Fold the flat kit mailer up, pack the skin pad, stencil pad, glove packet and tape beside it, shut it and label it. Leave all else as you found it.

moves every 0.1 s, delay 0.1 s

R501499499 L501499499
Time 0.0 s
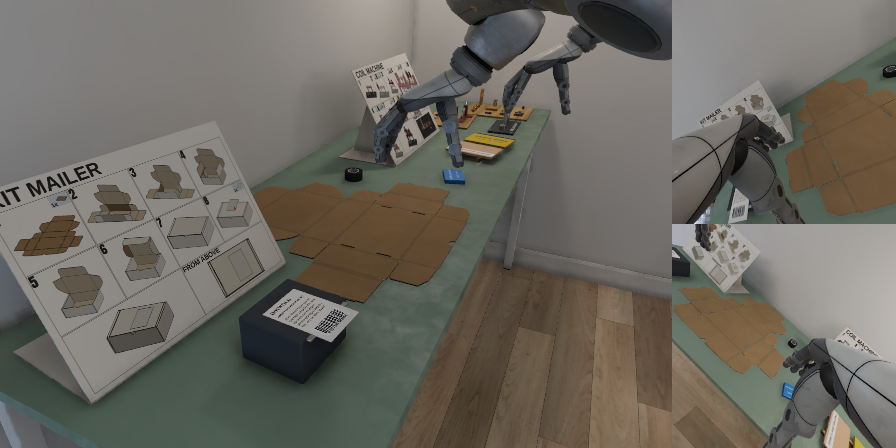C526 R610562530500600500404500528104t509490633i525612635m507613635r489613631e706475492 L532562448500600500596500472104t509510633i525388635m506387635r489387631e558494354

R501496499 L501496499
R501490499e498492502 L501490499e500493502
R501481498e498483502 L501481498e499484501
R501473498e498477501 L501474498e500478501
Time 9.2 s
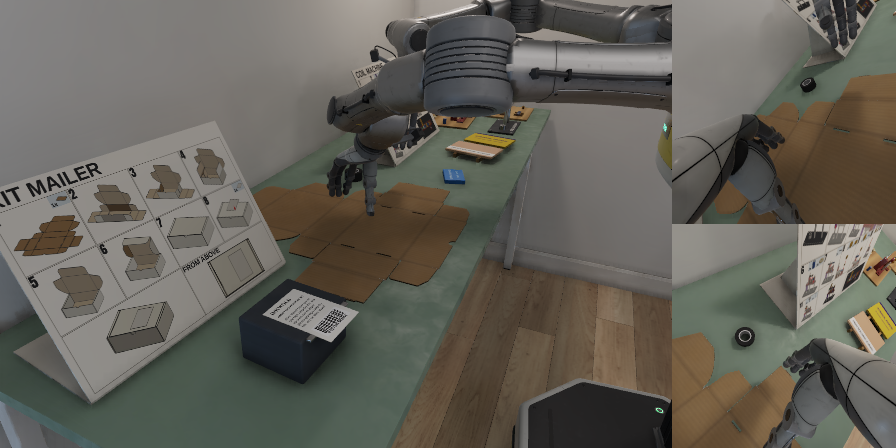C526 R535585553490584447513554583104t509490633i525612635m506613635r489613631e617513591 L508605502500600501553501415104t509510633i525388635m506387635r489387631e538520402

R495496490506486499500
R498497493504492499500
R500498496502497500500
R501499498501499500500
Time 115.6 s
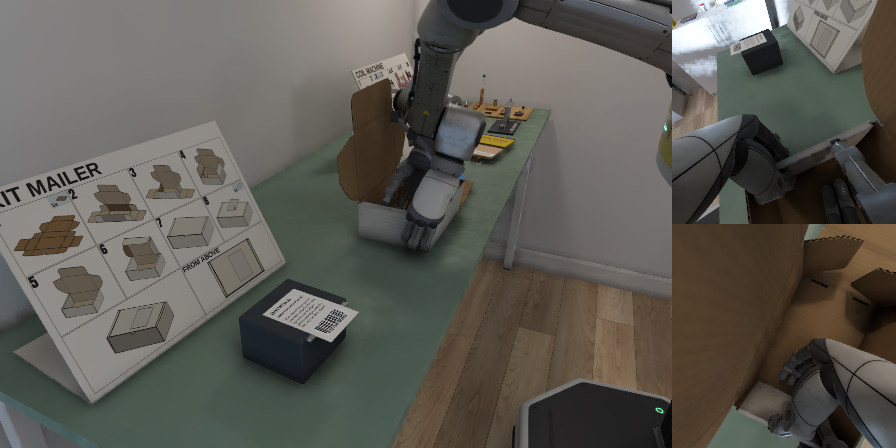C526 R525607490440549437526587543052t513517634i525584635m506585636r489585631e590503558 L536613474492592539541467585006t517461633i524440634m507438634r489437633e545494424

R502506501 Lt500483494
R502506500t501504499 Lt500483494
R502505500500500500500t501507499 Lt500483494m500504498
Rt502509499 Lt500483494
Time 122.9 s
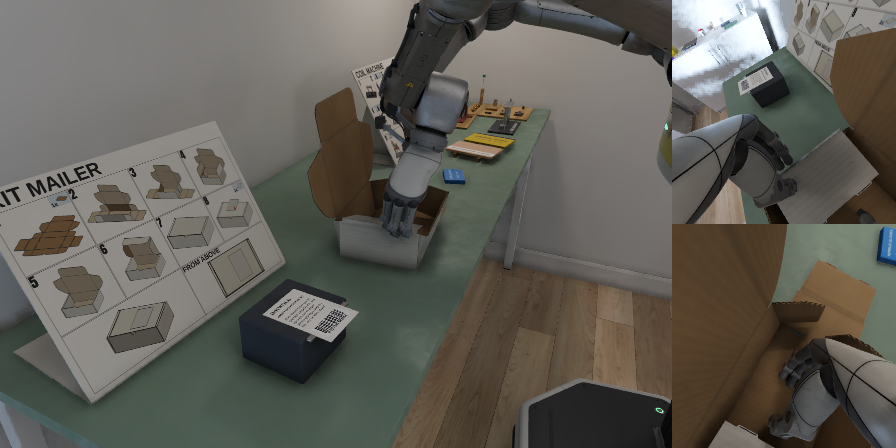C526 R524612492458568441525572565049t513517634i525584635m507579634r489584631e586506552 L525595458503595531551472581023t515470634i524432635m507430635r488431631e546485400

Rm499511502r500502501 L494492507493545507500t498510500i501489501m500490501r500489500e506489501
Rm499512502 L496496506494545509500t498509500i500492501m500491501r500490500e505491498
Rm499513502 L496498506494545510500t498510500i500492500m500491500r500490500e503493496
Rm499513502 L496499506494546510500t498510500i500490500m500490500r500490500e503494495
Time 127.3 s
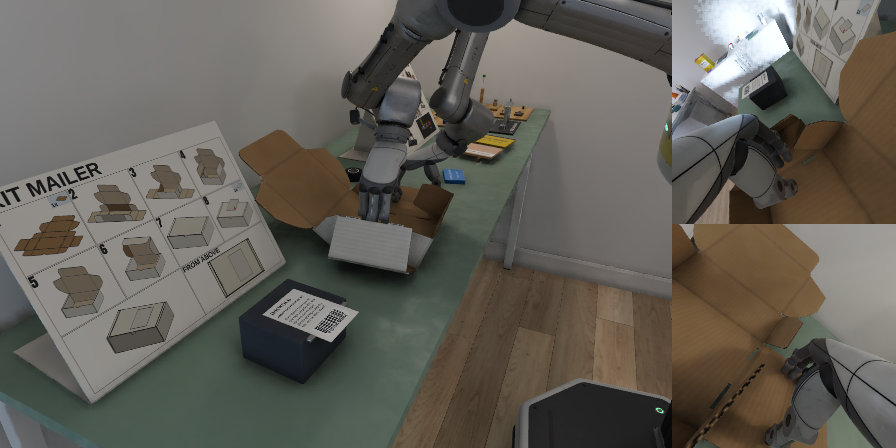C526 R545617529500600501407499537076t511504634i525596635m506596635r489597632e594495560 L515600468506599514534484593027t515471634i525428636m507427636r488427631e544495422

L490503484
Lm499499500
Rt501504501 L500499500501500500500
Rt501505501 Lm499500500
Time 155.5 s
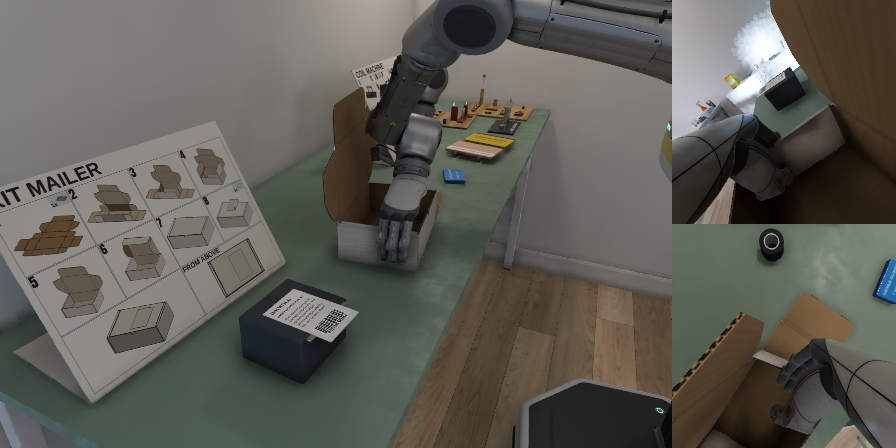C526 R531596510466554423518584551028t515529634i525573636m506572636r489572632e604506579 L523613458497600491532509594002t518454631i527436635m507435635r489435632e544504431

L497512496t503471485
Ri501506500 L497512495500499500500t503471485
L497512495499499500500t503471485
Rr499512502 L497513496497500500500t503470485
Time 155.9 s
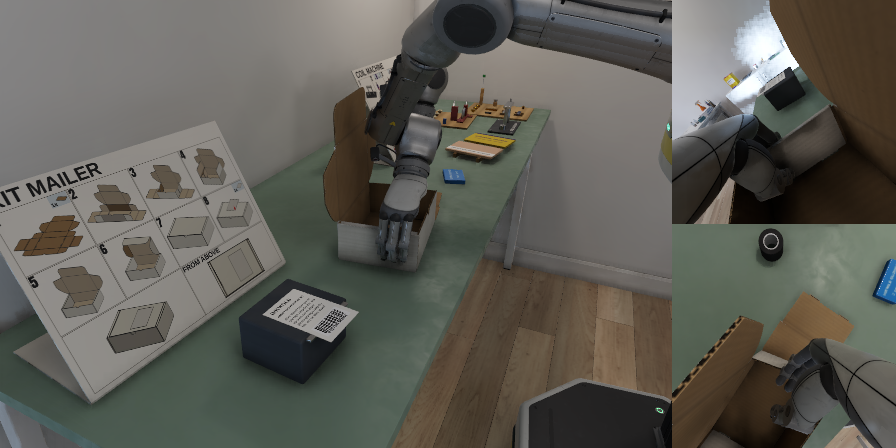C526 R531596510466554423518584551028t515529634i525573636m506572636r489571631e605507579 L523613458497600491532509594003t518456632i526437635m507437635r489436631e544503431

Rr499513502 L498513497496500501500t503470485
L498513497496500501500t503470485e499517507
L498514496496500501500t503470485e498518504
Ri501506500r499514502 L498514496497500501500t503470485e498517503
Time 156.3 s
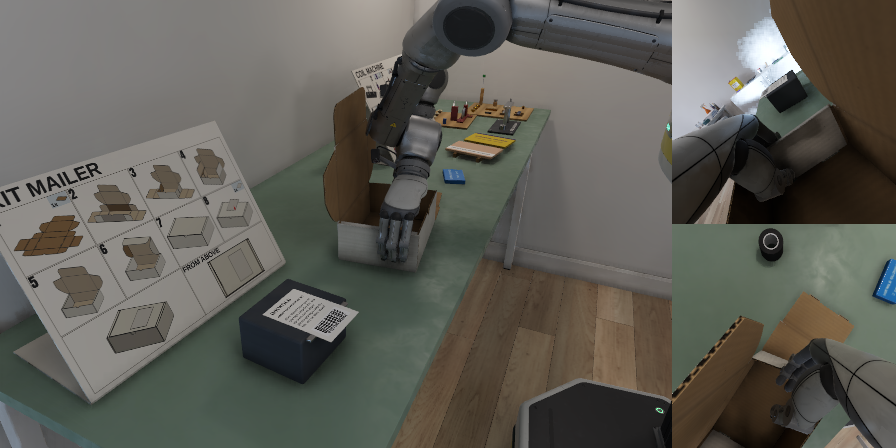C526 R531596510466554422518584551028t515529634i525573636m506572636r489571631e604507579 L523613458495599487531514594002t518456632i526437635m507437635r489436631e544505433

L497514496498500500500t503470485
Lt503470485
Ri501506501r498514502 Lt503470485
Lt503470485
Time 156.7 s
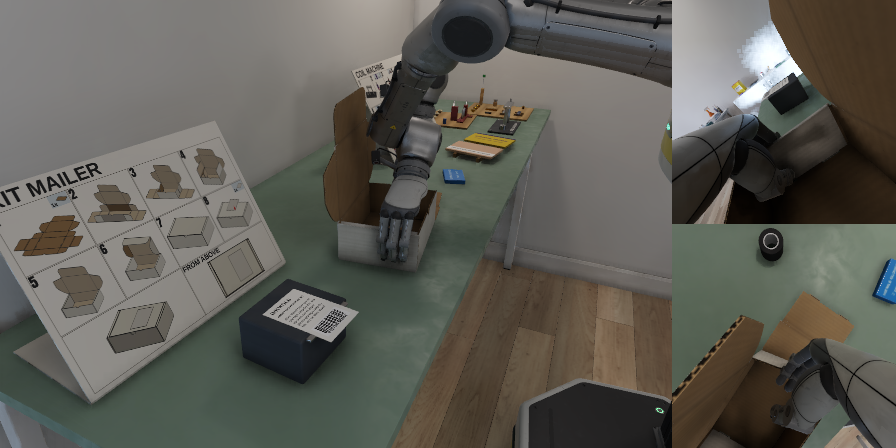C526 R531596510466554422518584551028t515529634i525573635m506572636r489572631e604507579 L523613458494599484531517593002t518456632i526437635m506437635r489436631e544507434

Lt503470485
Ri501505501 Lt503470485
Rr498514502 L497513495t503474487i496516493m499510496
L497510495t501481492i497512495m500508497r500504499
L498508496502500499500t501486495i497509497m500506498r500503499
Ri501505501 L498505496t500489497i498507498m500505499
Ri501505501r499515502 L499503496503500499500t500491498i499505498m500504499r500502499
L500503496507499500500t500492498i500504499m500503499
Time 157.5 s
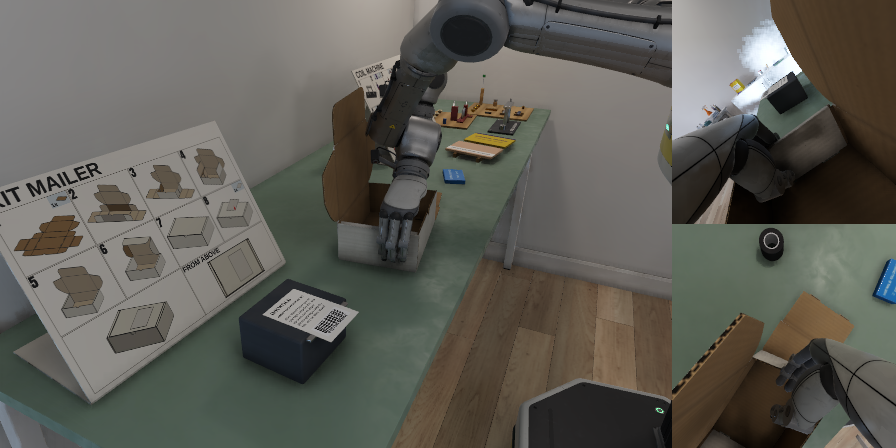C526 R531596510467554423518584551027t515529634i525572635m506572636r488572631e604506579 L523613458495599486532515594004t517458633i524438635m507438635r489437631e544506432

L502503495510499501500t500493498i500502499m500502499r500501500
L504503494512499502500t500494498m500501499r500500501
L505503494513499502500t500494499i500501500
Rr499515502 L505503494513499501500t500495499m500501500r500501500
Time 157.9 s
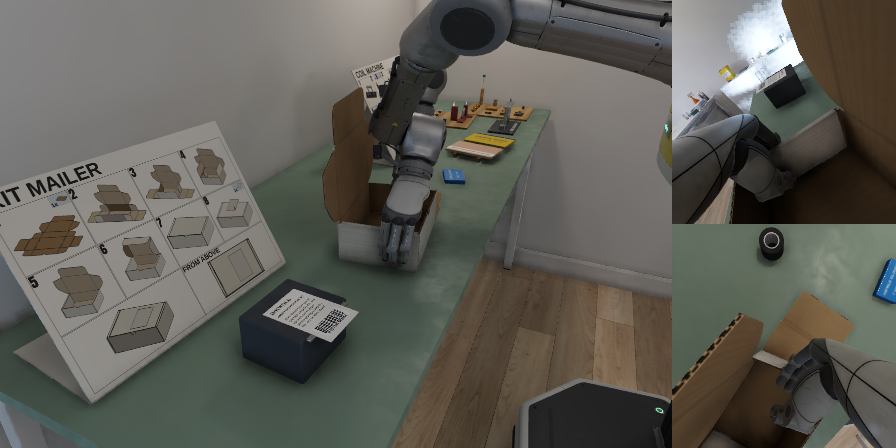C526 R531596510467554423518584551027t515529634i525571635m506572636r489572631e605506579 L523613457493600500530502595005t517459633i525438634m507437635r489437632e543503426

L505502494512500501500r500503499
L505502494512500502500r500502499
Ri502507501 L505502495512500502500i499501499
L505502495513499501500
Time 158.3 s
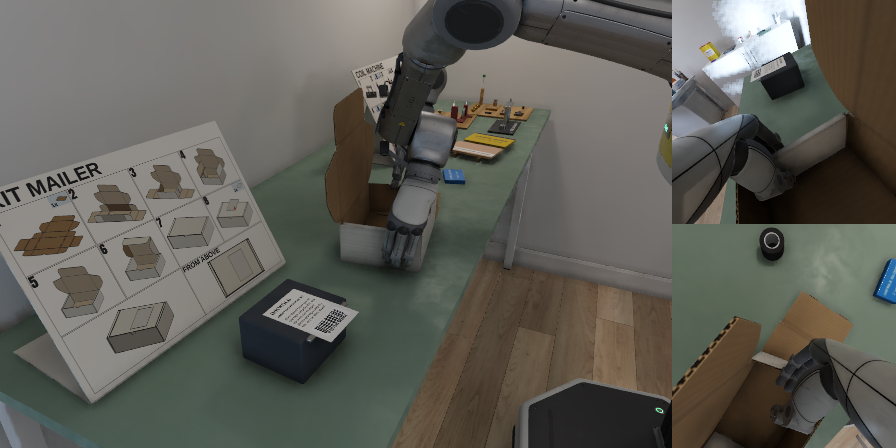C526 R531596510467554422518584551027t515529634i525571635m506572636r489573632e605506579 L525613456490598517530486594006t517460634i525438635m507437635r489438631e542500416

L505502495513499501500t501494498m500501500r500499500
Ri501507501 L505502495513499501500i500501500
L505502496511500501500
L504502497507500501500r500501500
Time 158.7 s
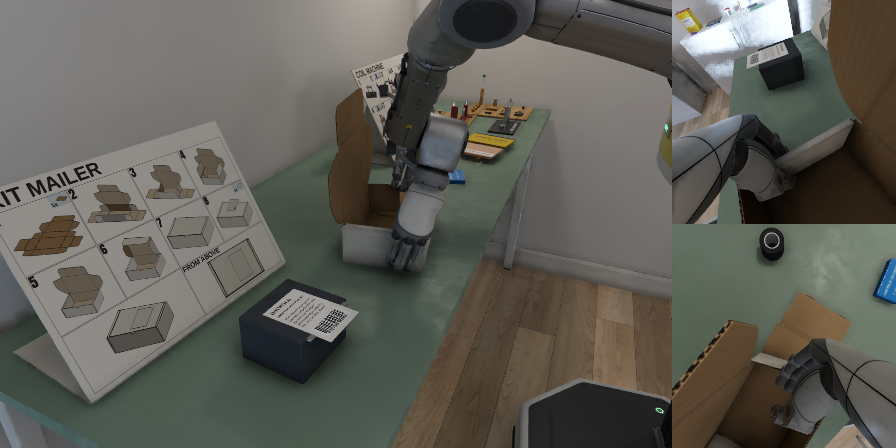C526 R531596510467554423518584551027t515529634i525571635m506572636r489573632e605506579 L526614455488593534530471591007t517461634i524437635m507437635r489437631e541498406

Ri501507501r498513501
hold
Ri501508501
Rr499513502
hold
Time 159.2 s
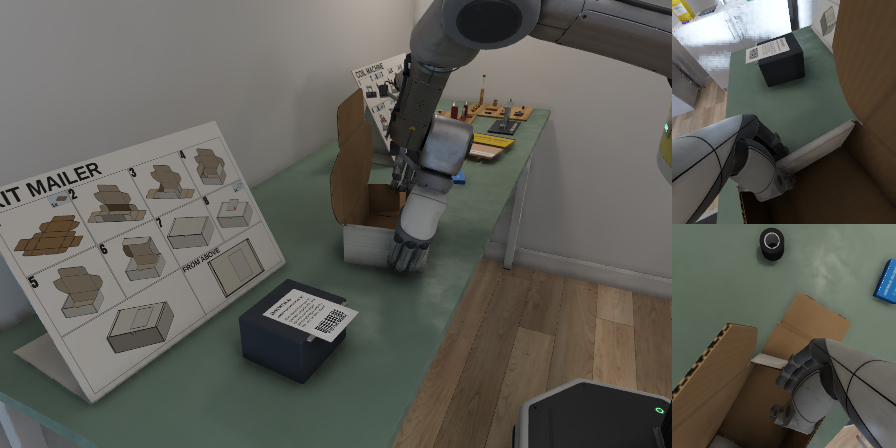C526 R530596510467554423518584551027t515529634i525572636m506572636r488573631e605506579 L526614455487592538530467590007t517461634i524437635m507437635r489437631e541498402

R502503498r499512502
R502490498
R500478495t500498500i500509500m500503499r499513501
R495473483499501503500t499494500i500509499m500506499r499512499e496484491
R489477468500502504500t499493500i499503499m500507500r501500498
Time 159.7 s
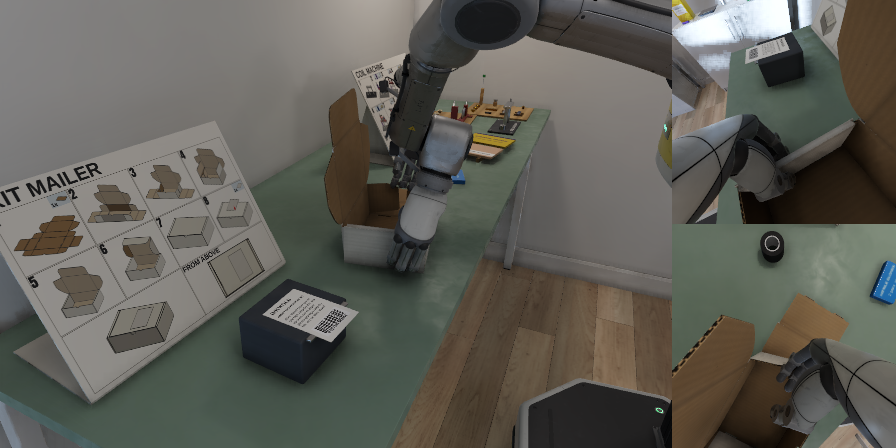C526 R530593509467553422518585550032t515528634i526580636m506573635r488585633e606504579 L526614455487592538530467590007t517461634i524437635m507437635r489437631e541498402

R483488453500503504500i499499500r501494499
R479497443500503504500m500503500r501493499
R478508440500504505500t499495500i500502500m500505500r500500499
R479517441500504504500r500503500
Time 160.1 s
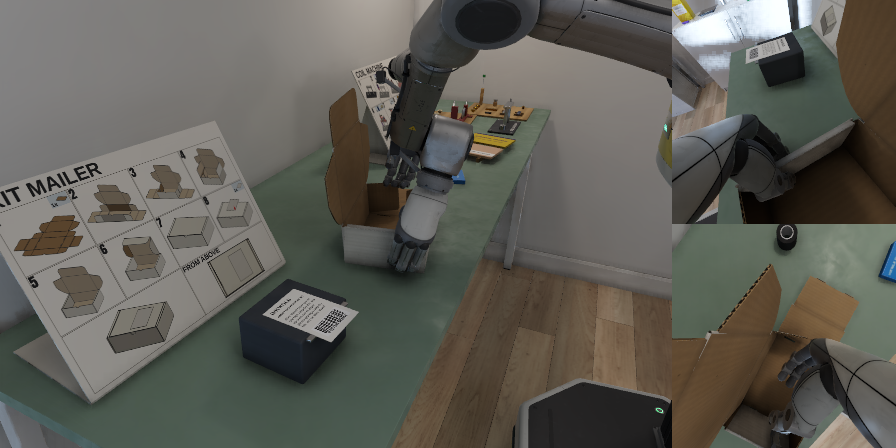C526 R524587493461551423515585550043t514522634i525582636m506580635r489583632e597499567 L526614455487592538530467590007t517461634i524437635m507437635r489437631e541498402

R481527445499503503500e467516446 Li501500500m499501500
R484533451499503503500e472523451
R490531464e480524463
R495524478
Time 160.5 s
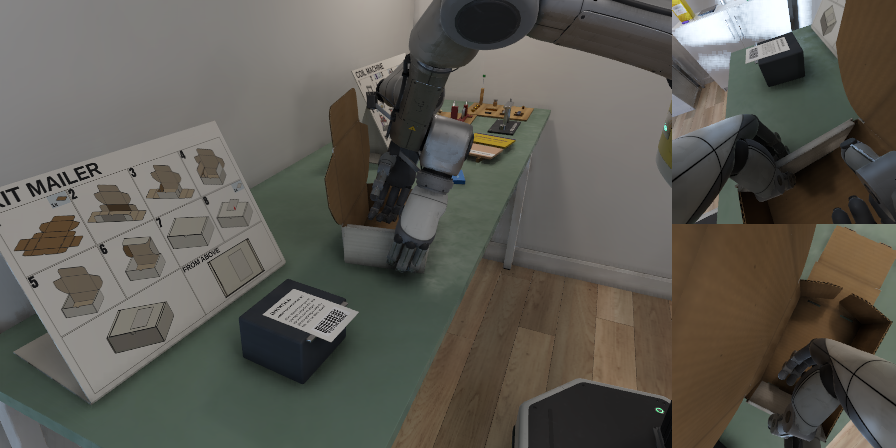C526 R515597470456549425514587548051t513518634i525585635m506584635r489585631e584503547 L526614455487592538530467590008t517461634i525437635m506437635r489437631e541498402

R499513491
hold
R501500500
hold
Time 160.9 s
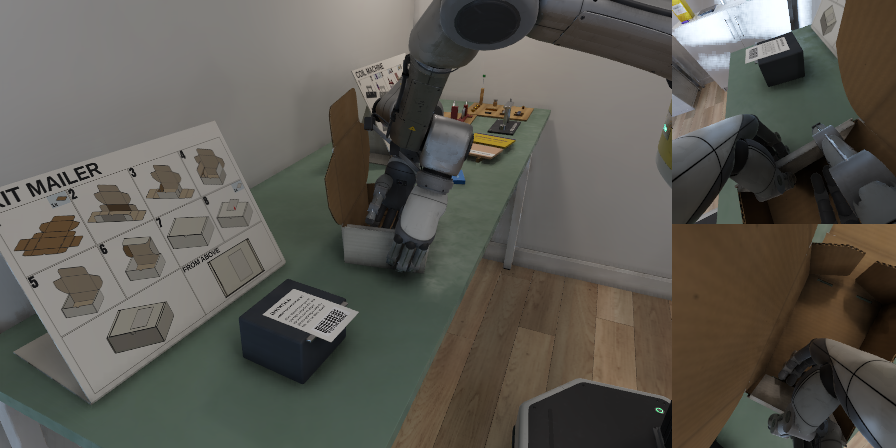C526 R514603464455548425513587548051t513517634i525585635m506584635r489585632e581508540 L526614455487592538530467589008t517461634i525437635m506437636r489437631e541498402

hold
hold
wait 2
R502500502
R502501504
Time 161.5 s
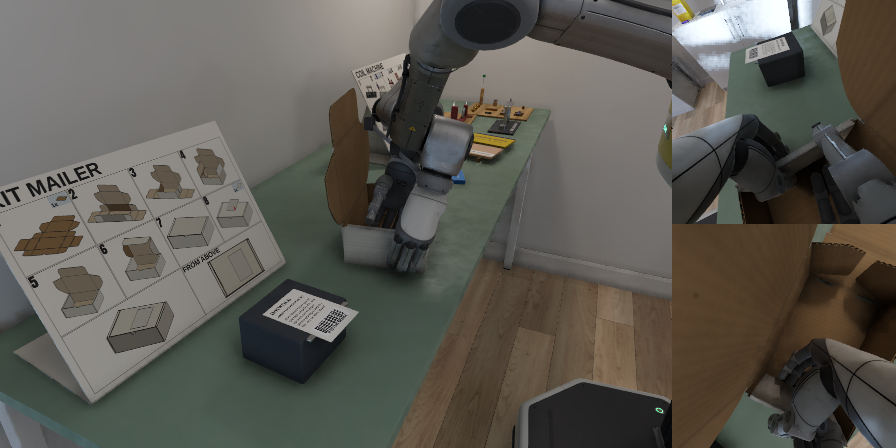C526 R513603464455548425513587548051t513517634i525585635m506584635r489585632e581508540 L526614455487592538530467589008t517461634i525437635m506437636r489437631e541498402

R502501504
Li499501500r500499500
R501501500
R501503500
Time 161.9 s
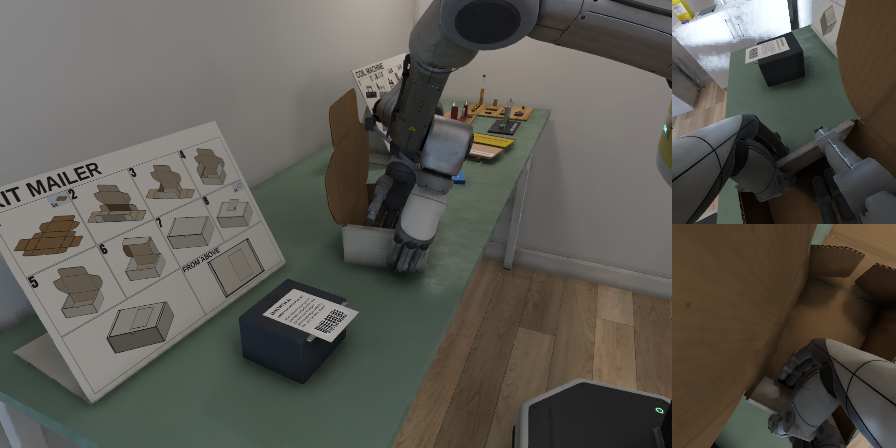C526 R514604465455548425513587548051t513517634i525585635m506584635r489585632e581508541 L526614455487592538530467589008t517461634i525437635m506437636r489437631e541498402

R501504500 Lr500501500
R501503500
R502503501
R502504501
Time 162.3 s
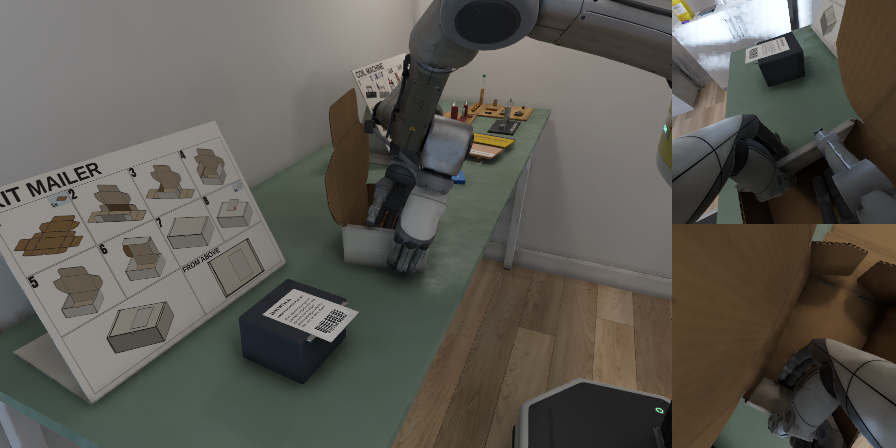C526 R514605465455548425513587548051t513517634i525585635m506584635r489585632e581509541 L526614455487592538530467589008t517461634i525437635m506437636r489437631e541498402

R502505501
R501505501
R501506501t501504500
R502506501t501506500
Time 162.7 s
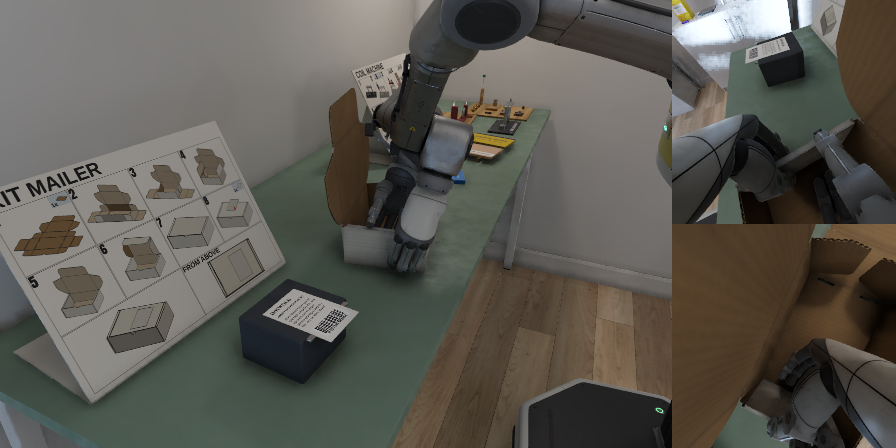C526 R514607465454548425513587548056t512512634i525585635m506584635r489585632e581511541 L526614455487592538530467589008t517461634i525437635m506437636r489437631e541498402

R502507501t501509500
R502507501t502512500
R502506500t502515500
Rt503518500
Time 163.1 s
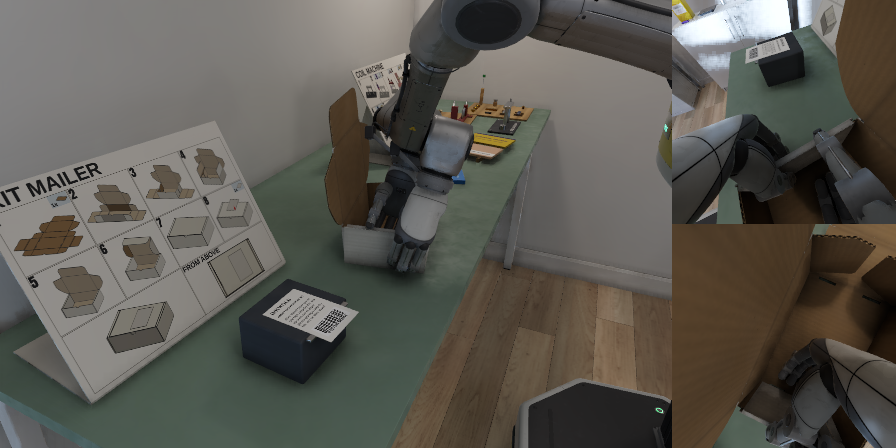C526 R514608466454547425513587547062t511507634i525585635m506584635r489585632e581512542 L526614455487592538530467589008t517461634i525437635m506437636r489437631e541498402

Rt503520499
Rt504522499
Rt504524499
Rt504525498
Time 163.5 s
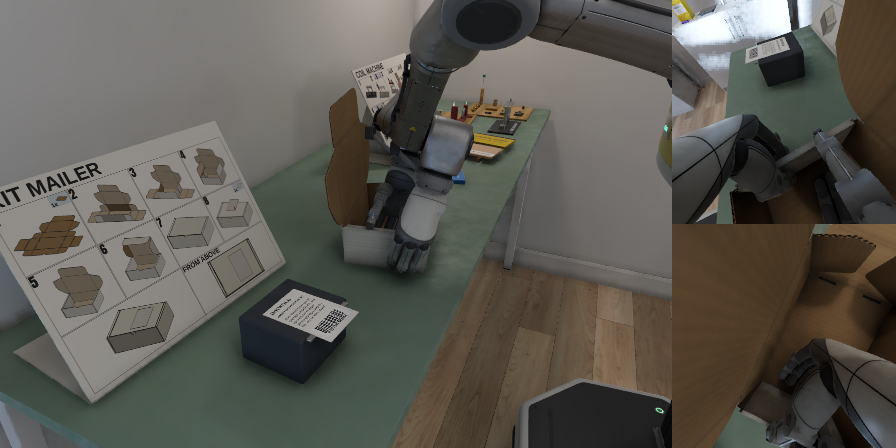C526 R514608466454547425513587547061t511507634i525585635m506584635r489585632e581512542 L526614455487592538530467589008t517461634i525437635m506437636r489437631e541498402

Rt505527498
Rt505528497
Rt505529497
Rt505530497
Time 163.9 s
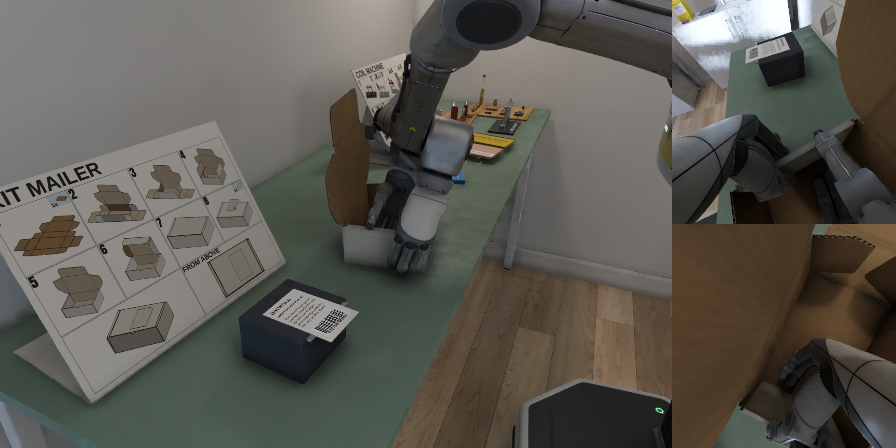C526 R514608466454547425513588547060t512509634i525585635m506584635r489585632e581512542 L527614455487592538530467590008t517461634i525437635m506437636r489437631e541498402

Rt505531496
Rt506532496
Rt506533495
R502506500t506533495 Lt502487496i499504499m500503499
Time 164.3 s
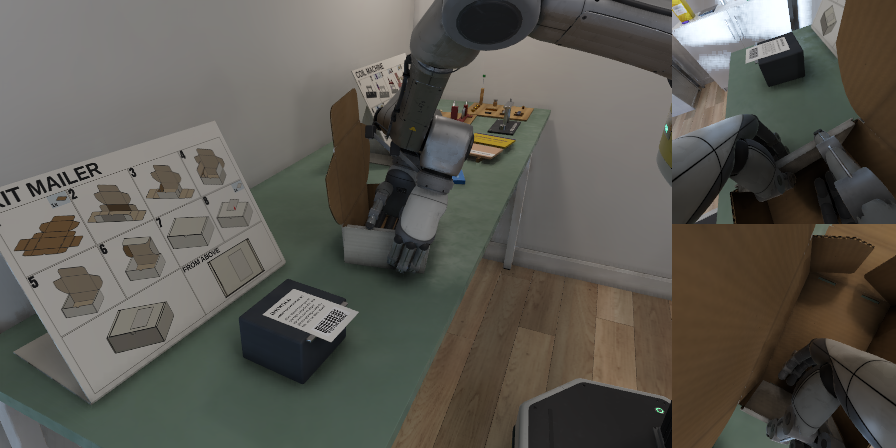C526 R514608466454547424513588547058t512511634i525585635m506584635r489585632e581512542 L527614455487592538530467590008t517461634i525437635m506437636r489437631e541498402

R502504500t506534494 Lt504476490i498511496m500506497r500502499
R501501500 Lt506464481i498518492m500510495r500504499
R501499500 Lt506464480
R501499500 Lt506464481m500510496r500504499
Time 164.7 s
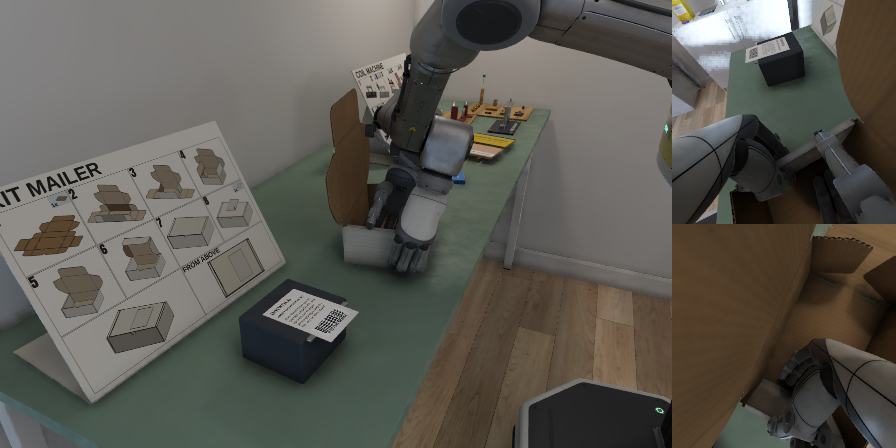C526 R514607465454547424513588547053t513515634i525585635m506584635r489585632e581512542 L527614455487592538530467590005t517459633i524438635m506437635r489438631e541498403

Rt505528494 Lt506464481
Lt506464481
R502503503t504524494 Lt506464481
Rt504523495 Lt506464481
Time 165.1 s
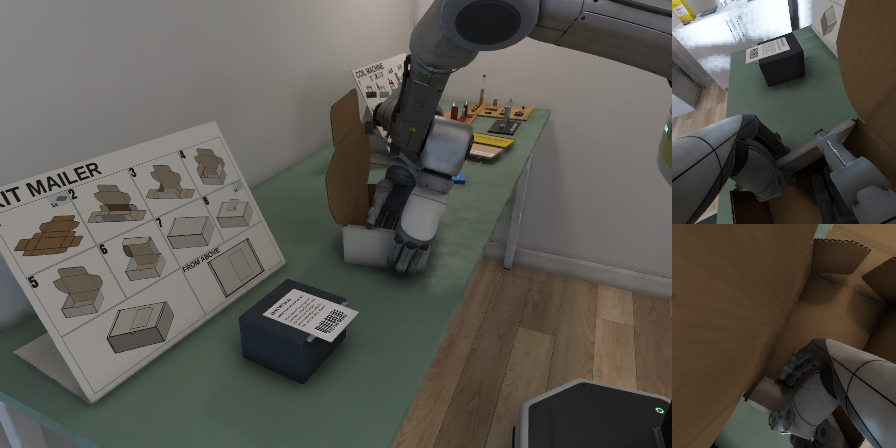C526 R514605464454547425513587547048t514521634i525585635m506584635r489585632e581510541 L527614455487592537530468590005t517459633i526439634m507437635r489438631e541498403

Rt504522495 Lt506464481
Rt504521495 Lt506464481
Rt504520496 Lt505468484i497514494m499509496
Rt504519496 Lt505474489i497510496m499507498r500502499
Lt504479491i498507497m499505498r500502500
Rt503518496 Lt504483493i499506498m500504498r500501500
Rt503517497 Lt504485495i499504499m500503499
Lt503487495i499503499
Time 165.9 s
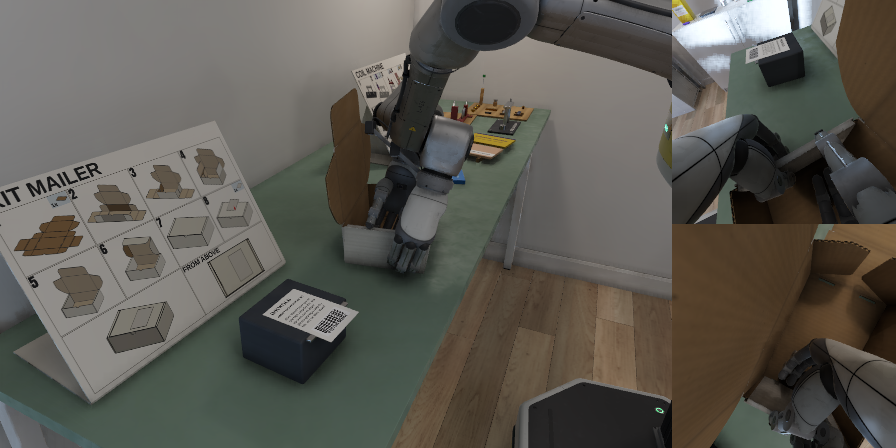C526 R514605464454548425513587547048t514521634i525585635m506584635r489585632e581510541 L527614455487592537530468590006t517460633i524438635m507437635r489438632e541498403

Rt503516497 Lt503488496
Rt503516497 Lt503489497i500502500m500502500r500501500
Rt503515497 Lt503490497
hold
R501503502t503514498 Lt502490497i500502499
Rt502514498 Lt502491497
R502505502t502513498
R502506503
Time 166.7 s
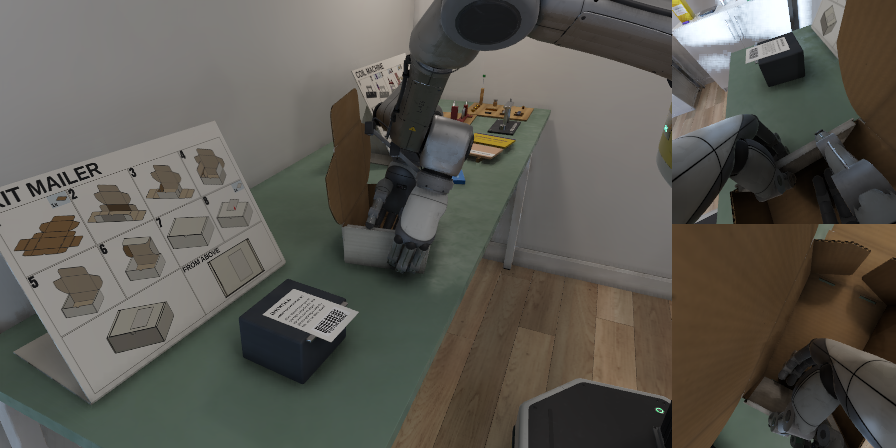C526 R514606465455548425513587548049t513519634i525585635m506584635r489585632e581510541 L527614455487592538530467590007t517461634i524437635m507437636r489437632e541498403

R502507503t502513498
R502507502
hold
Rt503517498
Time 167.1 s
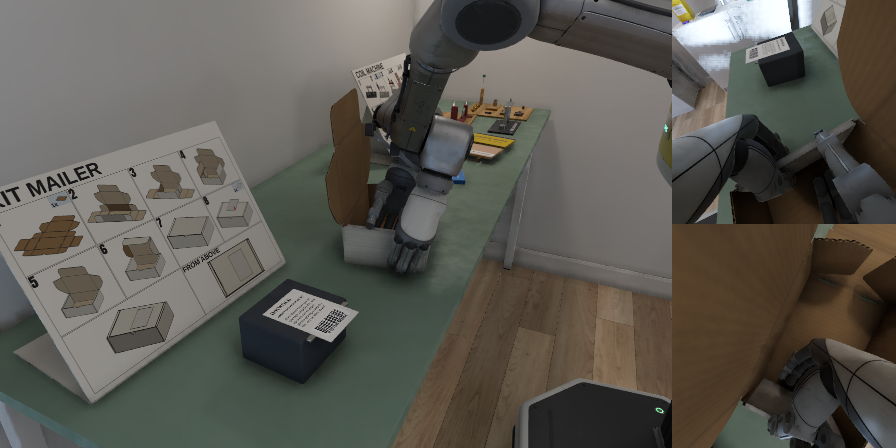C526 R514607465454547425513587547054t513515634i525585635m506584635r489585632e581511541 L527614455487592538530467590007t517461634i524437635m507437636r489438632e541498402

R502505501t503518498
Rt503519498
hold
Rt503520498
Lt501494499i500501500m500501500
Rt504521498 Lt500499500r500501500
Lt500501500i500499500m500499500r500499500
Rt504522498
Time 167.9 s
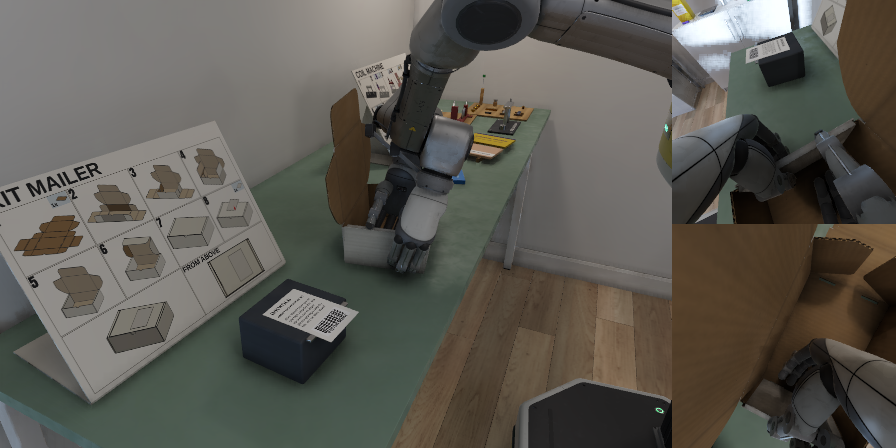C526 R514607465454547425513587547054t513514634i525585635m506584635r489585632e581511542 L527614455487592538530467590009t517462634i525437635m507437636r489437632e541498402

Li500498500m500498500r500498500
Rt504522497 Lt500500499r500498500
Rt504523497 Lt500503500i500496500m500496500r500496500
Lt499504500i500497500
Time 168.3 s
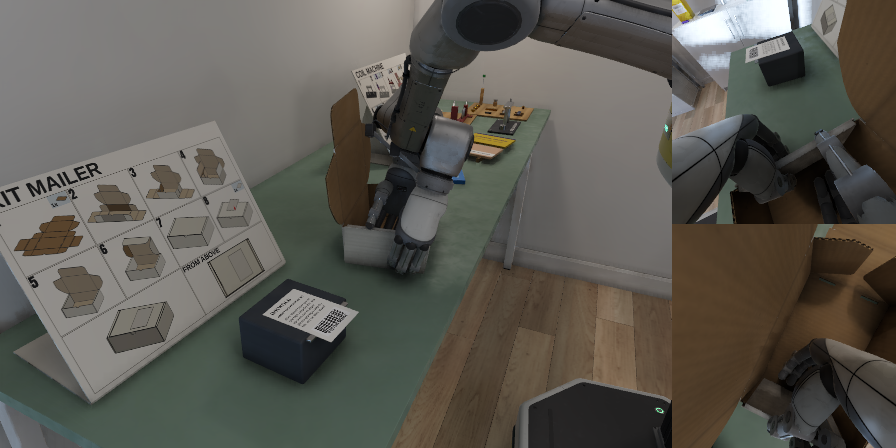C526 R514607465454547425513587547054t513515634i525585635m506584635r489585632e581511542 L527614455487592538530467590012t516463634i525435635m507435636r489435632e541498402

Rt504523497 Lm500497500r500497500
Li500499500m500498500r500496500
Rt504524497 Lt500501500i500499500
Lt500501500i500499500r500499499
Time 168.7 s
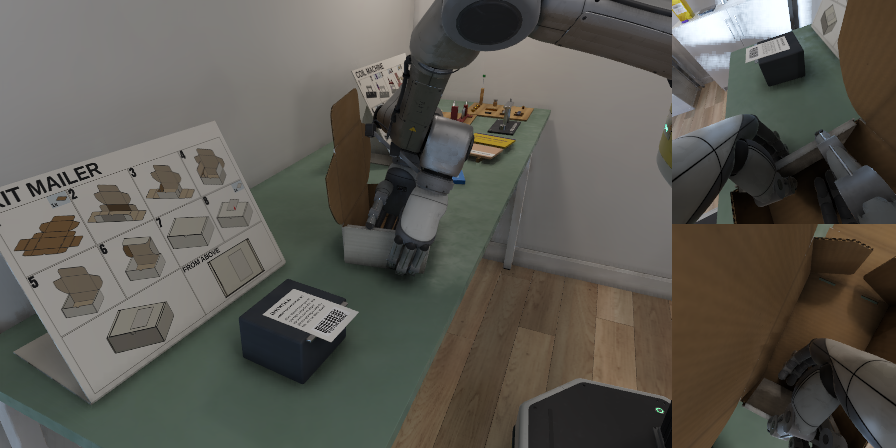C526 R514607465454547425513587547054t513515634i525585635m506584635r489585632e581511542 L527614455487592538530467589019t516467634i525432635m507431636r489430632e541498402

hold
Rt504524496 Li500499500
hold
hold
hold
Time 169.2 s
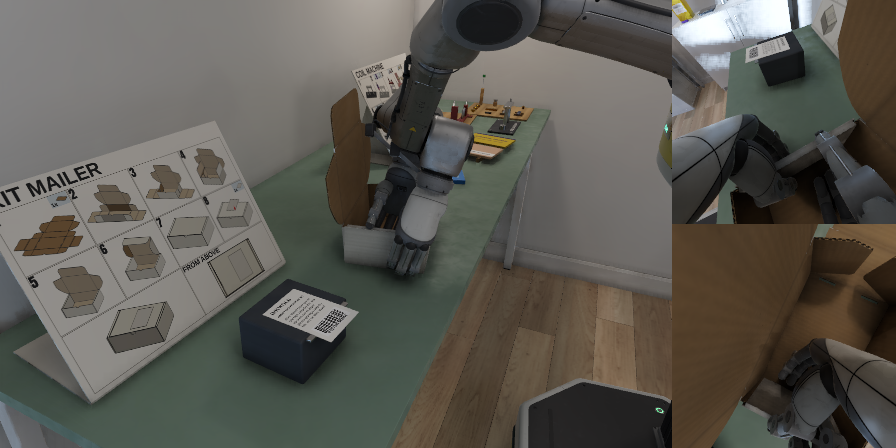C526 R514607465454547425513587547053t513516634i525585635m506584635r489585632e581511542 L527614455487592538530467589021t516467634i525431635m507430636r489430631e541498402

Rt504524496
L500499499
L500499498
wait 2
Rt504524496
hold
R501504501
R502501501t504525496
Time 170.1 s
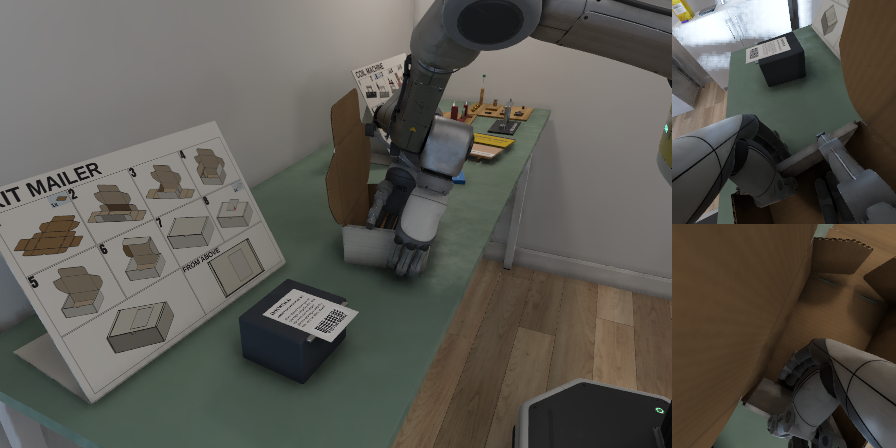C526 R514607465454547425513587547053t513516634i525585635m506584635r489585632e581511542 L526614454487592538530467589021t516467634i525431635m507430636r489430631e541498402

R502498501
R502496502
R502493503t504520496
R502489504t503517496
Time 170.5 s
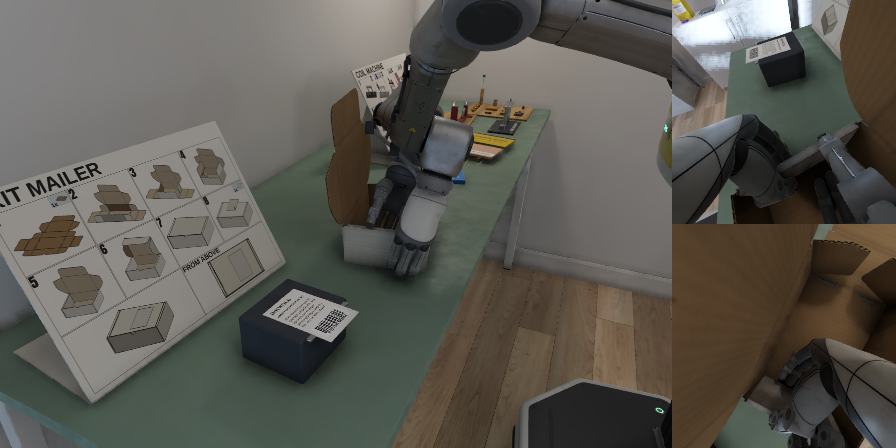C526 R514605465454548425513587547046t514522634i525585635m506584635r489585632e581510542 L526614454487591538530467589021t516468634i525431635m507430636r489430631e541498402

R502489502t502511497
Rt501503499 Lt500500501
Rt499497501
Rt498486503
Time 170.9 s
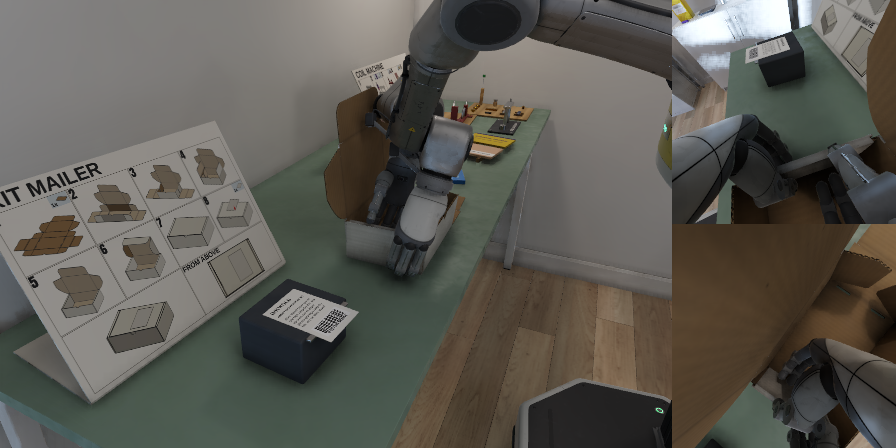C526 R514602466455548425513587548032t517536631i525585635m506584635r489585632e582507543 L526614454487592538530467589022t515469634i525431635m507430636r489430631e541498402

Rt497484502 Lt500499500
Rt498487501
R501498501
R504485503t499497500 Lt500499499
